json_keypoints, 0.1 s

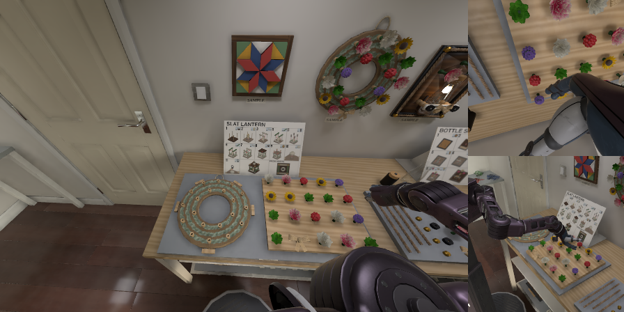R 170 -638 248, 31 -89 -34, 31 43 -85, 81, tips 13 -11 103, 20 89 104, 5 90 105, -8 33 55, -18 32 50. Base. Head -26 44. Camera 122 -40 709, 65 -31 -69, -44 -90 0
{"arm": {"points": [133.1, -531.5, 289.7, 154.9, -659.8, 291.1, 185.6, -616.0, 205.8], "thumb": [12.7, -10.6, 103.2], "index": [19.7, 89.0, 104.3], "middle": [5.3, 89.6, 105.3], "ring": [-8.3, 33.5, 55.3], "little": [-18.2, 32.3, 50.0]}, "base": [0.0, 0.0, 0.000], "head": [-0.452, 0.768]}

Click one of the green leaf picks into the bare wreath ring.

{"arm": {"points": [117.0, -542.8, 282.6, 91.8, -662.3, 237.9, 149.3, -608.7, 175.1], "thumb": [12.5, -10.3, 103.3], "index": [19.2, 89.0, 104.3], "middle": [4.8, 89.6, 105.3], "ring": [-8.4, 33.5, 55.2], "little": [-18.1, 32.3, 49.9]}, "head": [-0.451, 0.768]}
